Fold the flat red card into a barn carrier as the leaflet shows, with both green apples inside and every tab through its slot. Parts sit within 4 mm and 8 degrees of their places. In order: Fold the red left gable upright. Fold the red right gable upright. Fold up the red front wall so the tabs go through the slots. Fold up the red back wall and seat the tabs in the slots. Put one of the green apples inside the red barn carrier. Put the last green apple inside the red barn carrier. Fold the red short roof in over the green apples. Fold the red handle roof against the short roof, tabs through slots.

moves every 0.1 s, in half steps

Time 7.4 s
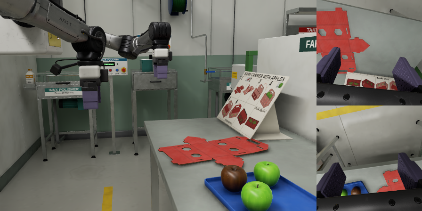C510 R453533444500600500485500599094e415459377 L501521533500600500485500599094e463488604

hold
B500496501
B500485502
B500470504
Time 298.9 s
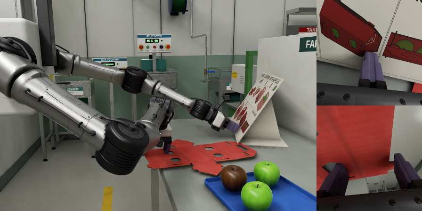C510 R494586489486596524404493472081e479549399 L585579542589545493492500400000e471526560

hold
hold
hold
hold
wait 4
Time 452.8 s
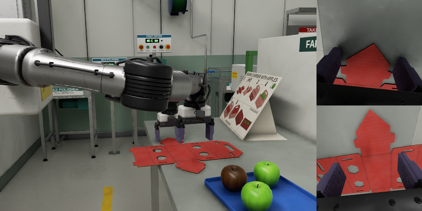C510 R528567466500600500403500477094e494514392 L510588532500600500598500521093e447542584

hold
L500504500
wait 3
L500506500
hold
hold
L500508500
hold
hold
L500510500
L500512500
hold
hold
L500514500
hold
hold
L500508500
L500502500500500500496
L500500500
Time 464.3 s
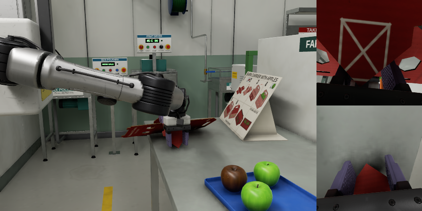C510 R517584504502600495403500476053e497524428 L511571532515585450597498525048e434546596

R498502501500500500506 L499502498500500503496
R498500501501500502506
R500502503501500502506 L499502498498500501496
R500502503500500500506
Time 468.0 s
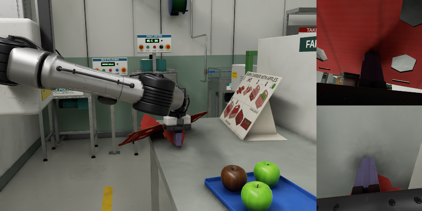C510 R517584504502600495403501476000e497524428 L511570533515585450597498525000e434545596

R498496494501500502540
R503488488503498500540
R508478481507496502540
R510476484512492503540
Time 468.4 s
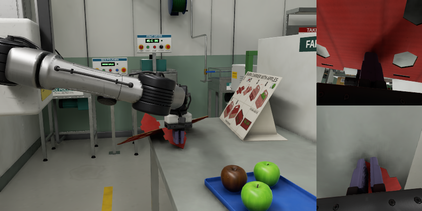C510 R518580502501600498403500474013e497523425 L510572532514585450597499525000e434546596

R511476494518488504540
R507480505522486505540
R502484509523484507540
R502486509525484506540 L500500500
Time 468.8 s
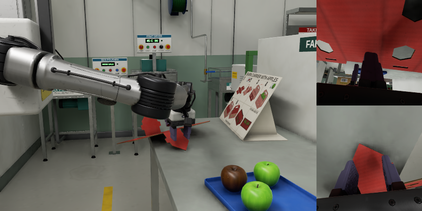C510 R519576502497599512406501465044e497524418 L510572532514585450597499525000e434546596

R502484509525484506540
R502484509524486504540
R502484509522486505500
R501484507523484507500
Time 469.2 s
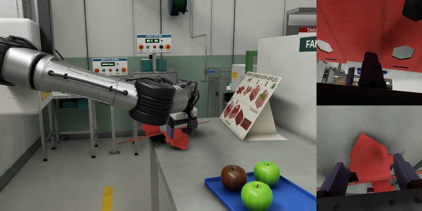C510 R520573504490595530411505454085e496526414 L510572532514585450597499525000e434546596

R502484509525486506500
R501486507521488504500
R501490504514490502500
R500494503508494501500e499498493
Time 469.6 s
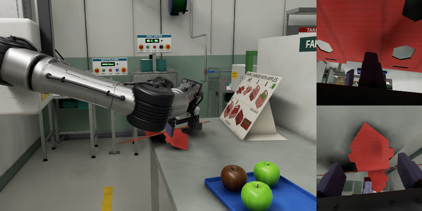C510 R520570506484589542415509448093e495528411 L510572532514585450597499525000e434546596

hold
hold
hold
R500504500497500500500 L502498499500490503540
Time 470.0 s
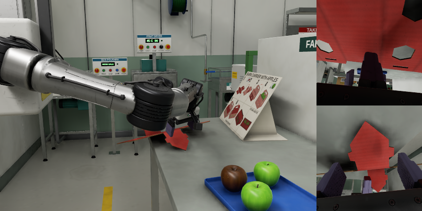C510 R520570506484589542415509448093e495528411 L510572532514585450597499525000e434546596

R502506499494500499500 L503494498502478506540
R503510498489502496500 L503490498504464512540
R502514496487504493500 L504488499506454518540
R503516495483504491500 L498492504508448519540
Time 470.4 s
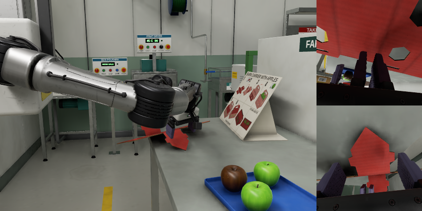C510 R520572505488593535415508448093e496527412 L511569532519589458585507552017e435545595

R503520495480504490500 L493498511508446517540
R502522496480504490500 L486504518508446517540
R502526496480502490500 L485506522506446518540
R502524496485502494500 L483506524506446518540
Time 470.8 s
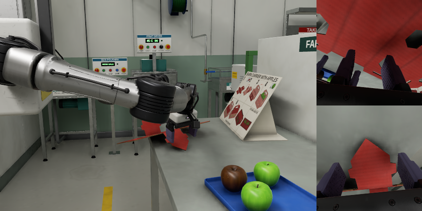C510 R521577504495598521414507449093e497525416 L508570536522593471557512581053e434545596

R502520499489502496500 L483506524508446519540
R500520500 L480508523508446519536
R500520503 L480508523506446518500
R500518503 L480508523506446518500
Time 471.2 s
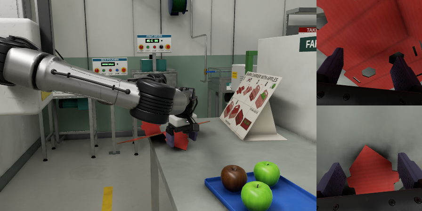C510 R521581504496598518414506450093e497527419 L505572540519597482524513596085e433546597

R500514503 L483510521508448519496
R500510503 L487516516508448519496
R500506500 L490522510508446517500
L494526505508446517500
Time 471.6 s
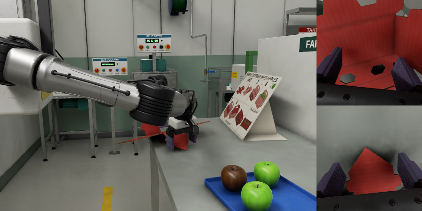C510 R521583505496598518414506449093e496528419 L501575544509599495478507597090e434548595

R500502500 L496528501506450518496
L498524501506460513500e510506484
L498516501505472509500e509494495
L500508503502486506500e507490502
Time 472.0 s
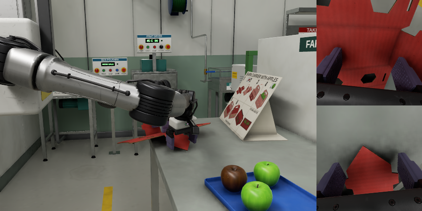C510 R521584505496598518414506450093e496528419 L501580544500600500452500588087e436549592

hold
L500500500500500500496
hold
L500500500500500500496
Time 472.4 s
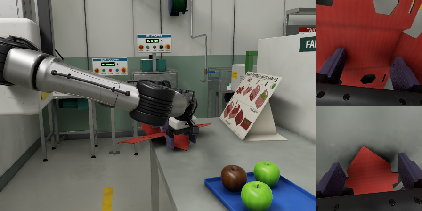C510 R521583505496598518414506450093e496528420 L501580544500600500452500588077e436548592

hold
L500500500500500500496
hold
L499500498500500500496
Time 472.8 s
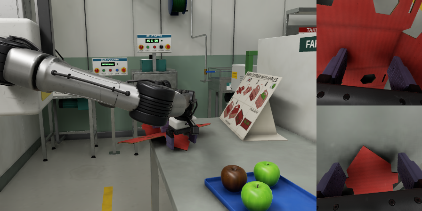C510 R521583505496598518414506449093e496528419 L501580544500600500452500588069e436548592

hold
L500500500500500500496
hold
L500500500500500500496
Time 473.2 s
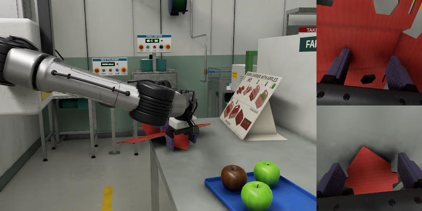C510 R521583505496598518414506449093e496528419 L501580544500600500452500588061e436548592

hold
L500500500500500500496
hold
L500500500500500500496
